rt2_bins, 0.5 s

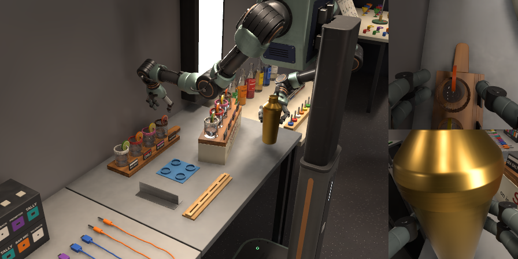R 145 -132 139, -15 92 -35, 99 15 -1, 64, tips 0 -41 145, 12 40 147, -12 40 146. L 593 46 157, 5 -43 -90, -100 -2 -4, 52, tips 0 35 145, 12 -34 147, -12 -34 147. Base. Camera -403 1409 970, 46 -75 -48, -85 -52 0

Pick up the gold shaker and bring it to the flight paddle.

0 128 130 128 128 128 128 156 128 128 128 128 128 128 128 128 128 128 130 128 128 128 128 149 128 128 128 128 128 128 128 128 128 106 204 160
